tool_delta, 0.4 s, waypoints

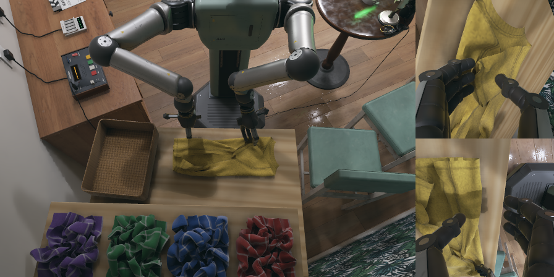R -111 1162 523, 0 100 0, -7 0 100, 57, tips 0 -38 145, 23 37 146, 0 36 146, -23 37 146. L 172 1214 486, 20 83 -52, 28 -56 -78, 30, tips 0 25 145, 23 -23 147, 0 -23 146, -23 -23 146. Base. Camera 2008, -2 93 38, 100 3 0

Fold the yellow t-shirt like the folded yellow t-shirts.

R518466509500500444501t500500500i500500500m500500500r500500500 L507515463525499508501t500501500i500500500m500500500r500500500 B500500500
